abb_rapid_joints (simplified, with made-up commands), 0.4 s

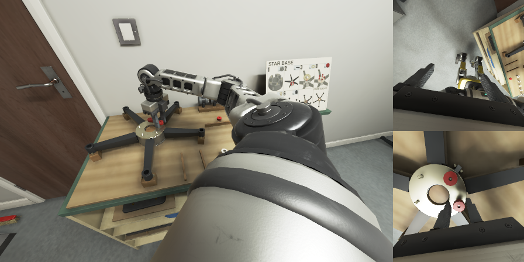R joints 58 63 -52 89 -104 98 17, 458 -397 82, 0 0 -100, 6 -100 0, 35. L joints 169 40 -124 90 -34 115 -136, 295 235 485, 0 0 -100, 0 -100 0, 110. Torso joints 371. Base. Head -60 42. Camera 82 -72 451, 37 -64 -67, -87 -50 0
T_ROB_R: MoveAbsJ [57.5,62.7,-51.7,89.2,-104.5,98.4,17.0], v10, fine, tool0;
T_ROB_R: g_MoveTo 34.8;
T_ROB_L: MoveAbsJ [169.1,40.5,-123.8,89.8,-34.4,115.4,-135.8], v10, fine, tool0;
T_ROB_L: g_MoveTo 110.0;
Set_torso [371.1];
Set_base [0.0,0.0,0.0];
Set_head [-60.0,41.9];

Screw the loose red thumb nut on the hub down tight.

T_ROB_R: MoveAbsJ [59.4,63.4,-54.5,89.3,-103.4,97.4,-37.9], v30, fine, tool0;
Set_head [-59.9,41.9];
